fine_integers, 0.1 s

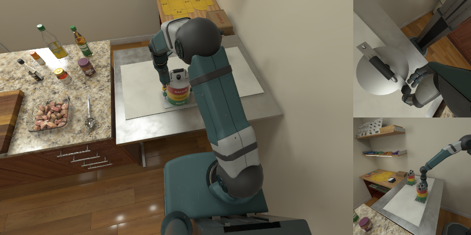R 617 193 244, 59 13 -80, -78 -17 -60, 28, tips 15 25 124, 24 68 125, 6 68 125. Base. Head -4 62. Camera 4 168 934, 46 -3 -88, -7 -100 0
61676,19328,24382,-20113,16234,-5444,2828,1523,2502,12430,2388,6844,12517,588,6818,12525,0,0,0,-745,10860

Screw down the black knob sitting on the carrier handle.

61838,19367,24119,-20013,16383,-5509,1586,1523,3102,12430,2388,5844,12517,688,6318,12525,1,0,-3,-737,10852
